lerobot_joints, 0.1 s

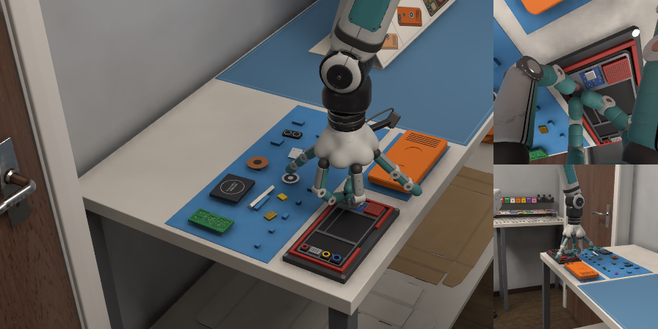R joints -23 47 113 1 20 -90, 483 183 27, -1 0 -100, -38 93 0, 13, tips 0 -14 133, 111 -36 131, 9 11 133, -9 12 133, -112 -36 130. Torso joints 818. Base. Camera -211 1068 874, 60 -57 -57, -72 -69 -6
{"j1.pos": -23.1, "j2.pos": 47.0, "j3.pos": 112.9, "j4.pos": 0.8, "j5.pos": 20.4, "j6.pos": -89.9, "grip.pos": 8, "thumb_x.pos": 0.0, "thumb_y.pos": -14.4, "thumb_z.pos": 132.6, "index_x.pos": 111.1, "index_y.pos": -36.4, "index_z.pos": 130.8, "middle_x.pos": 8.5, "middle_y.pos": 11.4, "middle_z.pos": 132.8, "ring_x.pos": -8.7, "ring_y.pos": 11.7, "ring_z.pos": 132.8, "little_x.pos": -112.1, "little_y.pos": -36.5, "little_z.pos": 129.5, "t1.pos": 818.1, "forward.pos": 0.0, "left.pos": 0.0, "turn_left.pos": 0.0}

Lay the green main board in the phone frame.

{"j1.pos": -23.0, "j2.pos": 46.7, "j3.pos": 112.8, "j4.pos": 0.8, "j5.pos": 20.7, "j6.pos": -90.0, "grip.pos": 8, "thumb_x.pos": 0.0, "thumb_y.pos": -14.5, "thumb_z.pos": 132.6, "index_x.pos": 113.5, "index_y.pos": -37.2, "index_z.pos": 128.3, "middle_x.pos": 8.5, "middle_y.pos": 11.6, "middle_z.pos": 132.8, "ring_x.pos": -8.7, "ring_y.pos": 11.9, "ring_z.pos": 132.8, "little_x.pos": -112.0, "little_y.pos": -36.6, "little_z.pos": 129.5, "t1.pos": 818.1, "forward.pos": 0.0, "left.pos": 0.0, "turn_left.pos": 0.0}
